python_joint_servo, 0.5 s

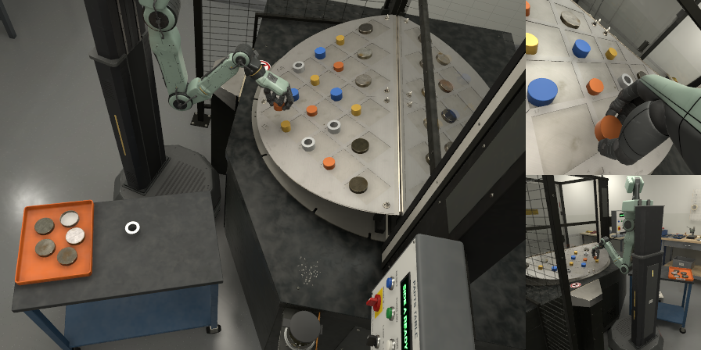R joints -21 1 141 -13 -95 8, 510 130 972, 18 -2 -98, 98 9 18, 37, tips 21 28 149, 31 84 150, 8 83 150, -13 51 68. Torso joints 624. Base. Camera 842 -1142 2292, -15 56 -81, 92 39 9
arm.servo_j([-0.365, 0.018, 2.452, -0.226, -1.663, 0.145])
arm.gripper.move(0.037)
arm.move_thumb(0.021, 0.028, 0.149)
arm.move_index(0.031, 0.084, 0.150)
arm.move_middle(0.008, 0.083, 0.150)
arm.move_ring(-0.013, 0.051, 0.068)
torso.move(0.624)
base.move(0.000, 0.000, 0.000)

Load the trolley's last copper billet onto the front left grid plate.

arm.servo_j([-0.676, 0.018, 2.408, -0.298, -1.601, 0.187])
arm.gripper.move(0.022)
arm.move_thumb(0.025, 0.065, 0.136)
arm.move_index(0.028, 0.063, 0.144)
arm.move_middle(0.007, 0.065, 0.143)
arm.move_ring(-0.013, 0.051, 0.067)
